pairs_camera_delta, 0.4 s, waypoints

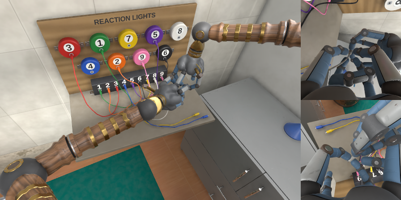R 166 -67 927, -15 74 65, -79 -49 37, 7, tips 0 -13 162, 116 0 177, 0 14 161, -116 0 177. L 144 -58 891, 56 -34 76, -39 -91 -12, 25, tips 0 23 177, 23 0 177, 0 -22 178, -23 0 177. Base. Camera 821, 4 -64 -77

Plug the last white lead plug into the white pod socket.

R: position x=+0 y=+0 z=+0 rotation rx=+0.0 ry=+0.0 rz=+0.1 grip=-7 thumb thumb_x=+0 thumb_y=+6 thumb_z=-4 index index_x=+0 index_y=+0 index_z=+0 middle middle_x=+0 middle_y=-9 middle_z=-6 ring ring_x=+0 ring_y=+0 ring_z=+0 | L: position x=+2 y=+3 z=+8 rotation rx=+0.0 ry=-0.1 rz=-0.1 grip=-2 thumb thumb_x=+0 thumb_y=-1 thumb_z=+0 index index_x=-3 index_y=+0 index_z=-1 middle middle_x=+0 middle_y=+3 middle_z=-1 ring ring_x=+3 ring_y=+0 ring_z=-1 | base forward=+0 left=+0 turn_left=+0.0
